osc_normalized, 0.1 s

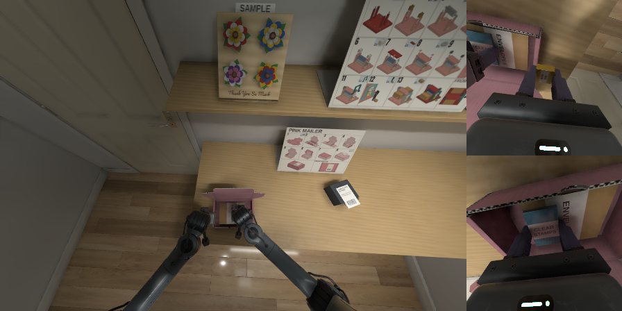R 327 -39 35, 19 0 -98, 0 100 0, 55. L 305 126 118, 19 -1 -98, 0 100 -1, 33. Base. Head 0 63. Camera 223 0 946, 45 0 -89, 0 -100 0

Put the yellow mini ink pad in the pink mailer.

[0.000, 0.000, 0.000, 0.000, 0.000, 0.000, -0.55, 0.000, 0.000, 0.000, 0.000, 0.000, 0.000, 0.51, 0.000, 0.000, 0.000, 0.000, 0.000]
